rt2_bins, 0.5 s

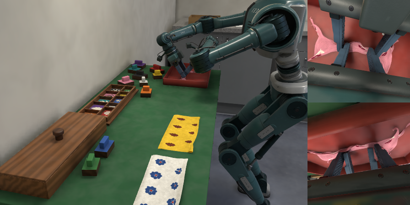R 430 5 22, -55 -1 -84, 1 -100 0, 72. L 425 6 23, 59 0 -81, 0 -100 0, 42. Base. Camera 217 1477 490, 23 -89 -40, -97 -25 0

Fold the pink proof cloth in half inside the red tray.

0 128 127 127 128 128 128 89 117 128 128 128 129 127 157 128 128 128
